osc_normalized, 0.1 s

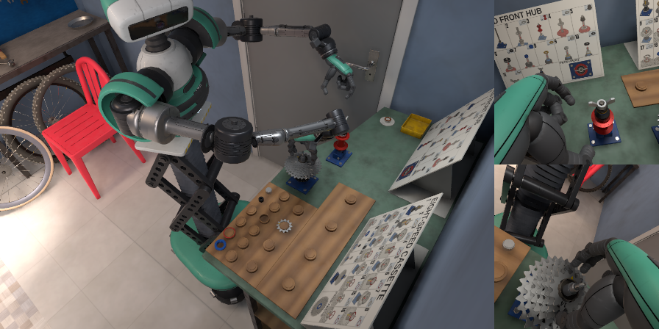R 446 -5 145, -1 0 -100, -90 43 1, 65, tips 15 6 125, 24 86 126, 6 86 125, -10 40 66, -21 39 59. L 526 213 251, -8 -42 -90, -98 19 -1, 40, tips 15 -9 117, 15 -85 118, 6 -43 75, -9 -40 66, -21 -39 60. Base. Camera 567 -792 995, -26 62 -74, 95 28 -10

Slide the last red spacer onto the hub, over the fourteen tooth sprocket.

[-0.039, -0.059, 0.093, -0.001, -0.001, -0.035, -0.20, 0.001, 0.014, 0.000, 0.000, -0.010, 0.000, 0.000, -0.006, 0.000, 0.000, 0.000, 0.000, 0.000, 0.000, 0.000, 0.000, 0.000, 0.000, 0.000, 0.000, 0.000, 0.16, 0.000, 0.000, 0.000, 0.000, 0.000, 0.000, 0.000, 0.000, 0.000, 0.000, 0.000, 0.000, 0.000, 0.000, 0.000, 0.000, 0.000, 0.000]
